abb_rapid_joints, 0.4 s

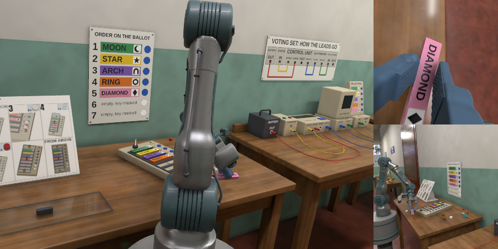R joints 26 7 137 -54 43 -69, 304 -285 80, -14 -55 -82, -99 10 10, 21. Torso joints 37. Base. Camera -568 316 551, 86 -42 -28, -41 -91 10
MoveAbsJ [25.7,6.6,136.7,-54.1,43.3,-68.8], vmax, fine, tool0;
g_MoveTo 21.3;
Set_torso [37.1];
Set_base [0.0,0.0,0.0];

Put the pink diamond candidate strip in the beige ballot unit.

MoveAbsJ [26.0,5.4,136.5,-52.8,43.3,-67.4], vmax, fine, tool0;
g_MoveTo 0.0;
Set_base [0.1,0.1,0.0];
